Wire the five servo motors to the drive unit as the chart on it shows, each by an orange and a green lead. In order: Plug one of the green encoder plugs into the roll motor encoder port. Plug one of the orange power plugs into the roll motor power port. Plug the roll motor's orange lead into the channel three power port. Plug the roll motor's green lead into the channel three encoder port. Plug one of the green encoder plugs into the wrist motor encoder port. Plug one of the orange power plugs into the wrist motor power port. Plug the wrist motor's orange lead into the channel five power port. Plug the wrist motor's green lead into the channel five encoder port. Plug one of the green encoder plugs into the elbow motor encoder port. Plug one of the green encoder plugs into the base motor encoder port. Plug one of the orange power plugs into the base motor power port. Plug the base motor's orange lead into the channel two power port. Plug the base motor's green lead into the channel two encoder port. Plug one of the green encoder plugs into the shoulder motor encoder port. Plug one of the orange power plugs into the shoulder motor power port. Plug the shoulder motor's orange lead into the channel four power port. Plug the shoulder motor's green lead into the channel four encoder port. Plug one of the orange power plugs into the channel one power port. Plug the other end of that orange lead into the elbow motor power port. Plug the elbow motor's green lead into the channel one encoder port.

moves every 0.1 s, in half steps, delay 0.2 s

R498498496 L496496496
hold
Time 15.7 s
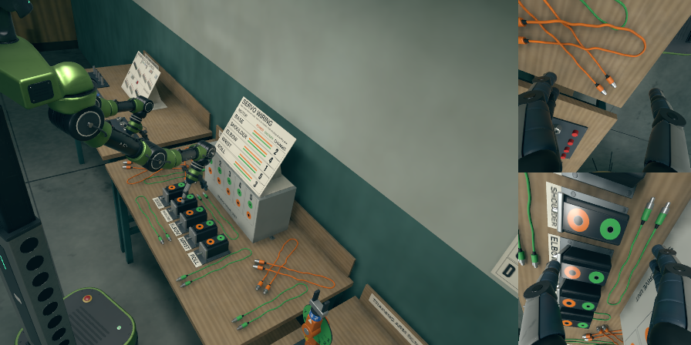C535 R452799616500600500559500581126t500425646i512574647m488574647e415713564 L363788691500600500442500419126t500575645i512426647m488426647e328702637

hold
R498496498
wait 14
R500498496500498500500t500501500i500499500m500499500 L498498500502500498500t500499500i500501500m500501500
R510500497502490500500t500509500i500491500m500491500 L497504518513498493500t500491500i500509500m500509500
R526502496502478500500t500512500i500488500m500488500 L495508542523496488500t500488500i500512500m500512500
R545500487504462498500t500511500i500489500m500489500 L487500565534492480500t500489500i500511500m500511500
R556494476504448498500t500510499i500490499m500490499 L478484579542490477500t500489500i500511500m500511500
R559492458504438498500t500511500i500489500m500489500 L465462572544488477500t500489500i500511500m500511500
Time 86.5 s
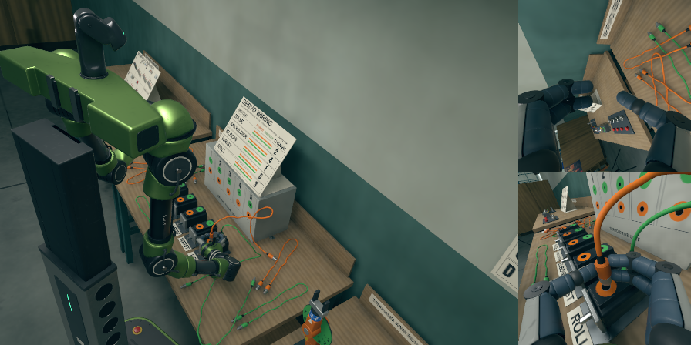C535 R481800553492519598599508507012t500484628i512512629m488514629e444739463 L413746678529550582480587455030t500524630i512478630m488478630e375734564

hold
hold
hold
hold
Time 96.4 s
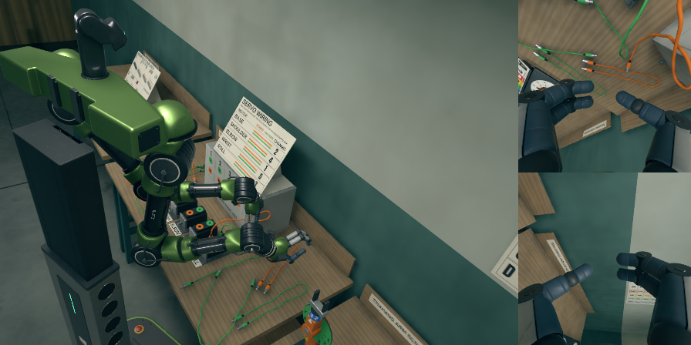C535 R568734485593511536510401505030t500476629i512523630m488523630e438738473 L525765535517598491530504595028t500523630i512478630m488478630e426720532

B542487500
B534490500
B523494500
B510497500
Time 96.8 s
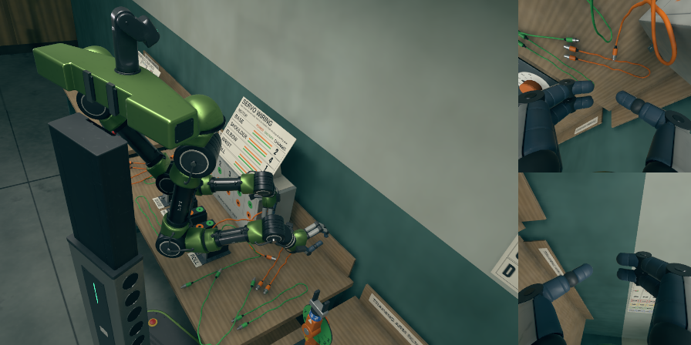C535 R587736499593512536511401506030t500476629i512523630m488523630e453738484 L543766548516598490530505595028t500523630i512478630m488478630e441720543

hold
hold
hold
hold
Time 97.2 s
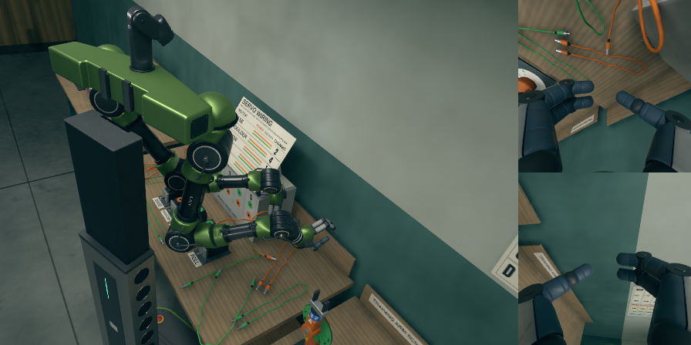C535 R590735502593511536510401505030t500476629i512523630m488523630e458738488 L547765551517598490530504595028t500523630i512478630m488478630e446720547

hold
hold
hold
hold
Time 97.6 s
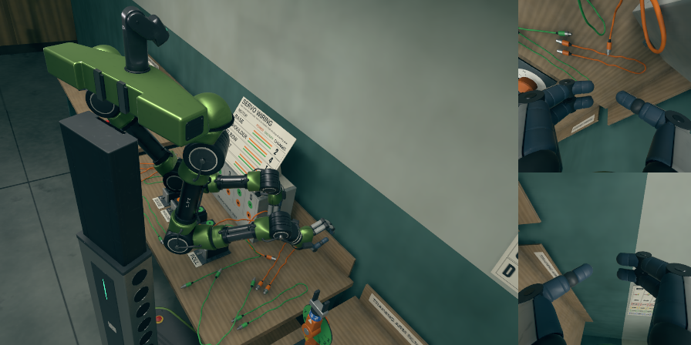C535 R590735501593511536510401505030t500476629i512523630m488523630e458738488 L547765551517598490530504595028t500523630i512478630m488478630e446720547

hold
hold
hold
hold
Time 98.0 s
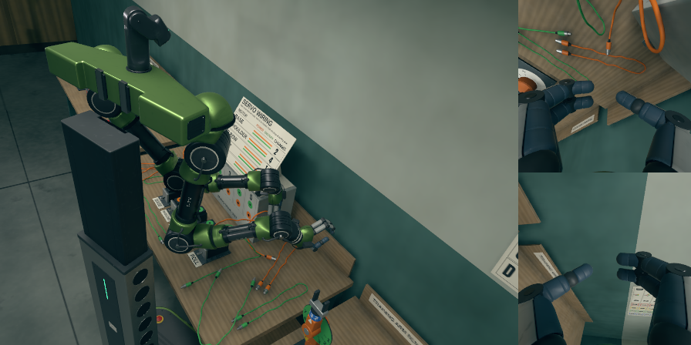C535 R590735502593511536510401505030t500476629i512523630m488523630e458738488 L547765551517598490530504595028t500523630i512478630m488478630e446720547

R498502500 L498502500
R496510500e500514500 L496512500e500514500
R494526498e500530500 L494526498e500530500
R494542498e500544500 L494544500e500544500
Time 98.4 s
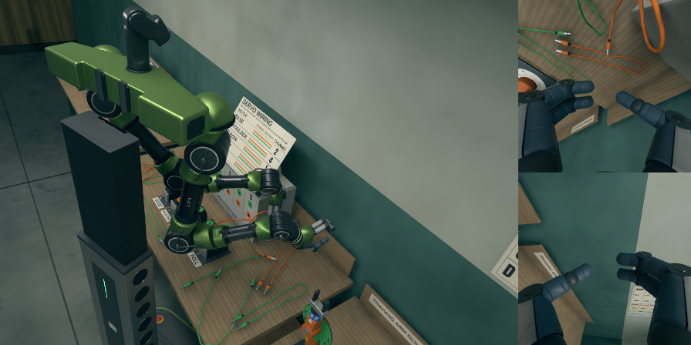C535 R591735502593511536510401505030t500476629i512523630m488523630e458738488 L547766551517598490530504595028t500523630i512478630m488478630e446720547

R496556500e498550500 L496556500e500548500
R498560500e498550500 L498560500e502550500
R498556502e500552500 L498556500e502550500
R496552500e502552500 L498550500e502550500
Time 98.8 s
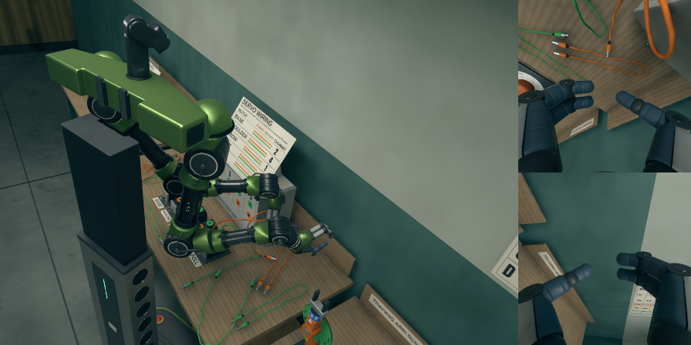C535 R590742501593511536510401505030t500476629i512523630m488523630e458744488 L546772551517598490530504595028t500523630i512478630m488478630e446726547

R496548500e502552500 L496548500e502552500
R496550500e502552500 L496550500e502550500
R496548500e502552500 L496548500e502550500
R498550500e502552500 L498550500e502550500
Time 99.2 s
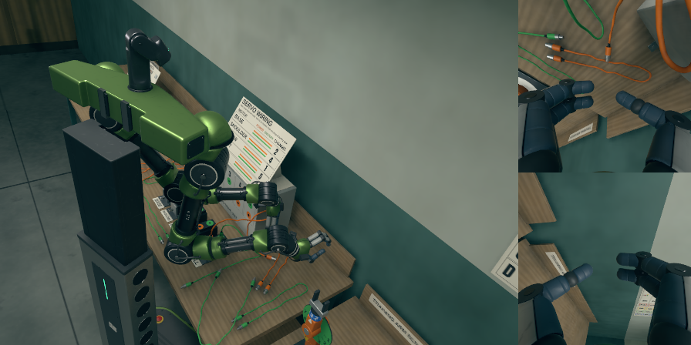C535 R590752502593511536510401505030t500476629i512523630m488523630e458753488 L547782551517598490530504595028t500523630i512478630m488478630e446735547

R498550500e502552500 L498550500e502550500
R498548500e502552500 L498548500e502550500
R496538500e506552500 L496538500e502550500
R496522500e506540500 L496522500e502536500
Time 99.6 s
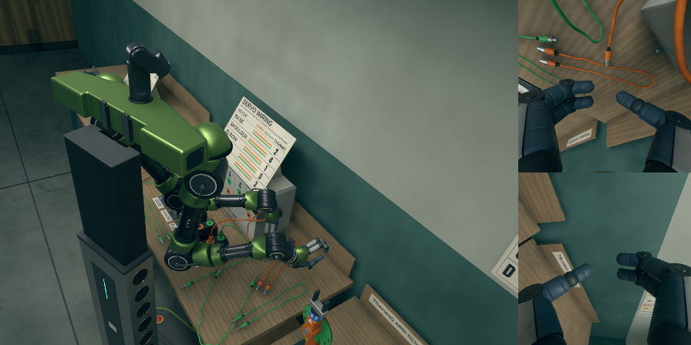C535 R590761502593511536510401505030t500476629i512523630m488523630e458762488 L547791551517598490530504595028t500523630i512478630m488478630e446744547

hold
hold
hold
L498520498
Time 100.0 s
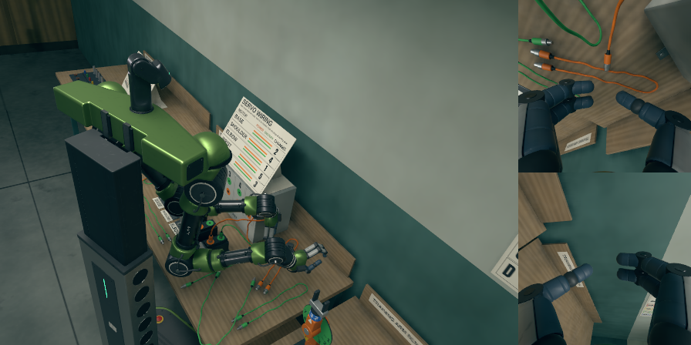C535 R590766502593511536510401505030t500476629i512523630m488523630e458769488 L547796551517598490530504595028t500523630i512478630m488478630e446751547

L500542498
L500568498
L500584500
L500592500
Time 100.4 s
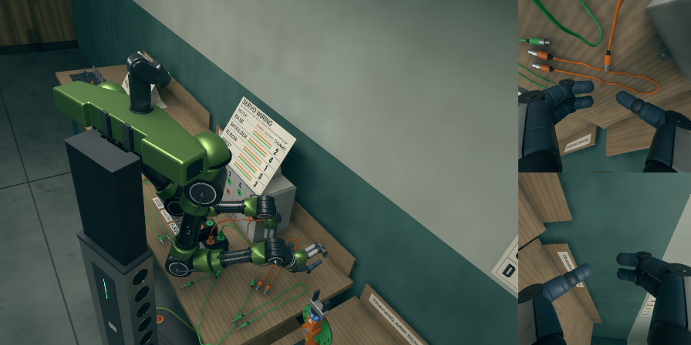C535 R590766502593511536510401505030t500476629i512523630m488523630e458769488 L547799551517598490530504595028t500523630i512478630m488478630e446751547

L500592500
L500580500
L498562498
L498536500
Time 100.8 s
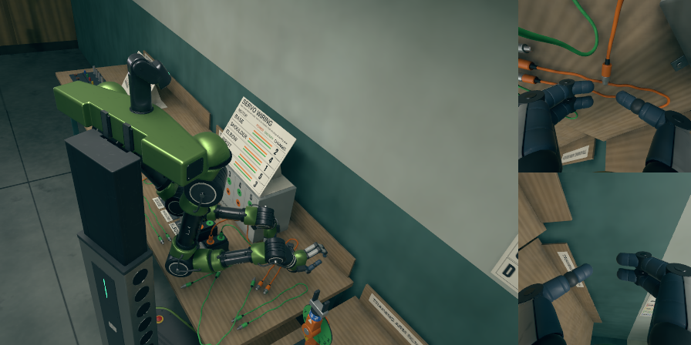C535 R590766502593511536510401505030t500476629i512523630m488523630e458769488 L547814551516598490530504595028t500523630i512478630m488478630e447750547

L498516500
hold
hold
hold
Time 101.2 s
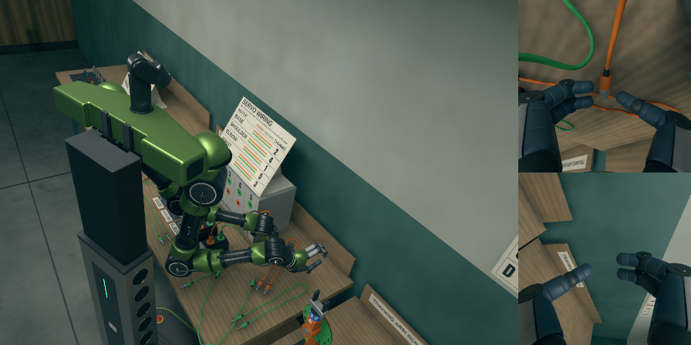C535 R590766502593511536510401505030t500476629i512523630m488523630e458769488 L548823551517598490530504595028t500523630i512478630m488478630e449749547

L496512498
L494526498502502500500
L494536498
L494538500
L496526500500500498500
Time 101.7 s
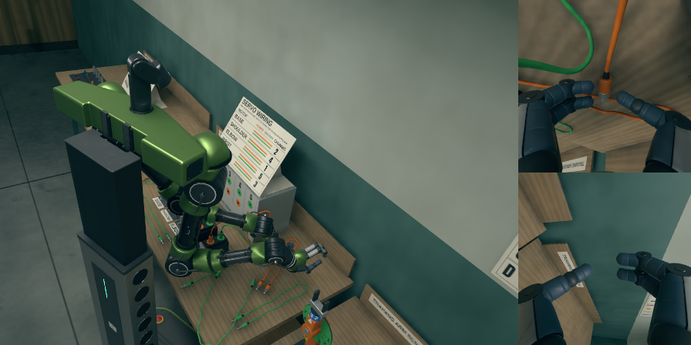C535 R590766502593511536510401505030t500476629i512523630m488523630e458769488 L548825551517598490531504595028t500523630i512478630m488478630e449748546

hold
hold
hold
L496504498t500497500i500504500m500504500
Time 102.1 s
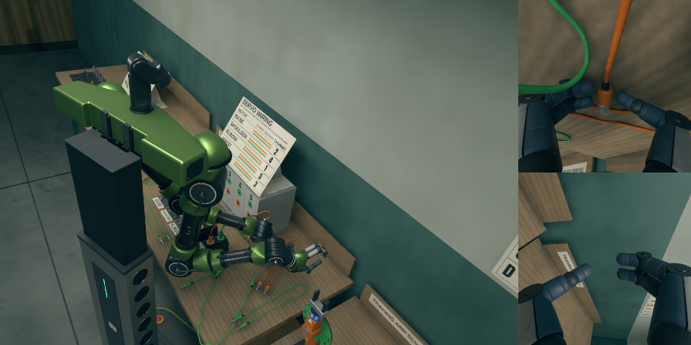C535 R590766502593511536510401505030t500476629i512523630m488523630e458769488 L547830551517598491531503595027t500523629i512478630m488478630e450747546

L496506498t500496500i500505500m500505500
hold
Lt500496501i500505500m500505500
Lt500496501i500504501m500505500
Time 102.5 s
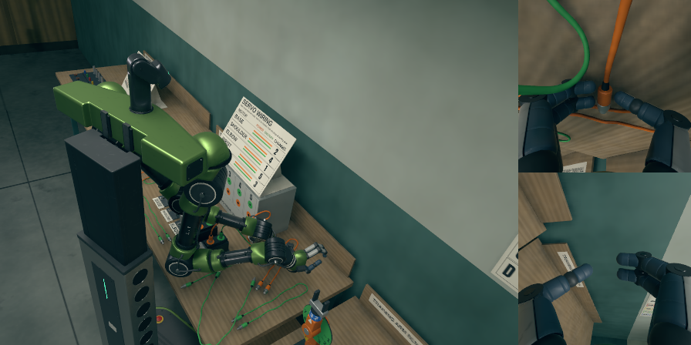C535 R590766502593511536510401505030t500476629i512523630m488523630e458769488 L547830551517598491531503595021t500520629i512482630m488482630e451747546

Li500504501m500505500
Lt500501501i500500501m500501500
Lt500493496i500505497m500505497
Lt500485490i500511494m500511493
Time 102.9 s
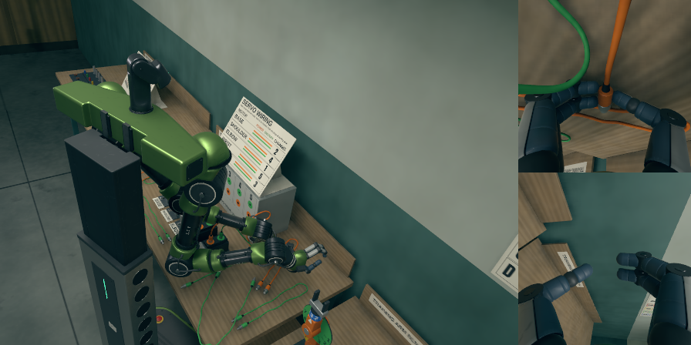C535 R590766502593511536510401505030t500476629i512523630m488523630e458769488 L548830551517598491531503595015t500517629i512485631m488485631e451747546

Lt500480485i500515491m500516490
Lt500482487
Lt500483489i500515493m500516491
Lt500484491
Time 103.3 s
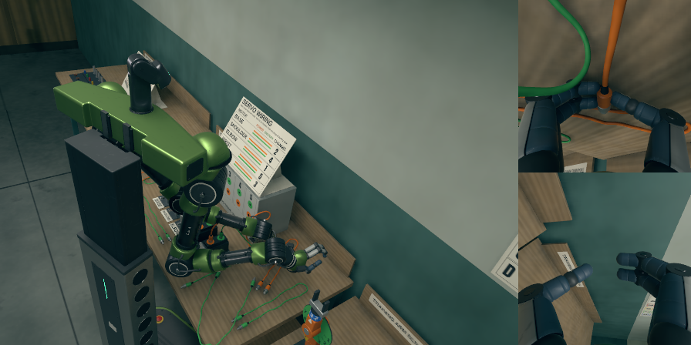C535 R590766502593511536510401505030t500476629i512523630m488523630e458769488 L547830550517598491531503595011t500514626i512486629m488486630e451747546

hold
L496486502
L496460502
L498430500t500486491i500515492
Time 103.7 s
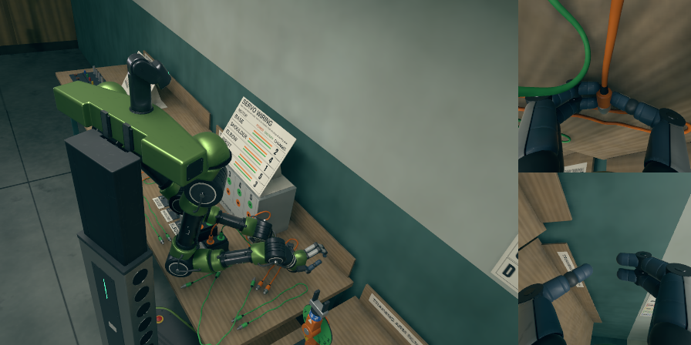C535 R590766502593511536510401505030t500476629i512523630m488523630e458769488 L547830550517598491531504595011t500514626i512486629m488486630e451747546

L498404500t500489495i500512494m500512494
L494392498
L492384497502498500500t500487493i500514492m500514492
L475384490504490500500t500485490i500515491m500516491
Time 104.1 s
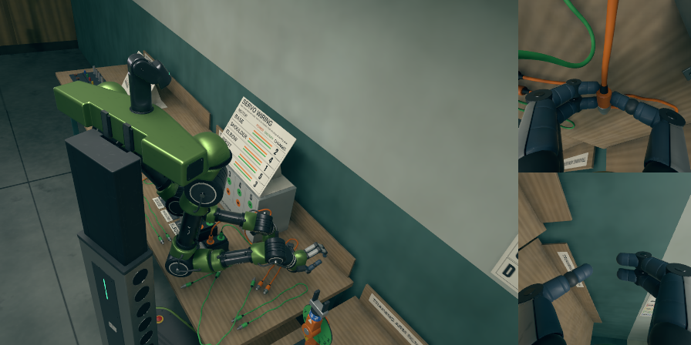C535 R590766502593511536510401505030t500476629i512523630m488523630e458769488 L547818551517598491531503595011t500514627i512486630m488486630e447750546

L449382480508480499500t500484489i500516490m500516490
L417384480510470495500
L393390488513464491500t500484490
L385398514513462487500
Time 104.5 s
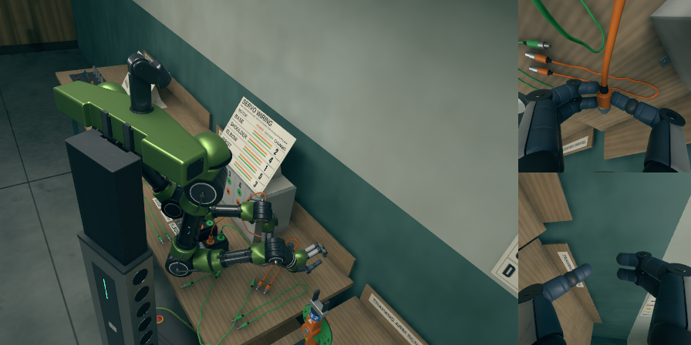C535 R590766502593511536510401505030t500476629i512523630m488523630e458769488 L542798549519598495524500597011t500514626i512486630m488486630e443753545

L386406546513462485500
L398418581513464489500
L408430606511466493500
L415444620510468497500
